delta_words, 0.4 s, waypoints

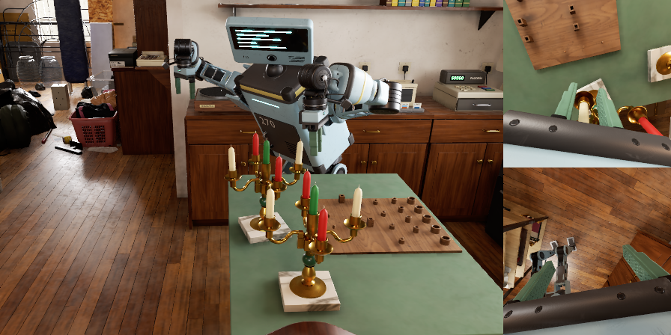R -296 468 2027, 0 100 0, -63 0 78, 110. L 192 442 1226, 8 99 -6, -39 -3 -92, 32. Base. Camera 702, 0 38 93, 100 -1 0

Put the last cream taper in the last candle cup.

R right 0 L right 65 up 15 away 19 tipaway 0 B500500500
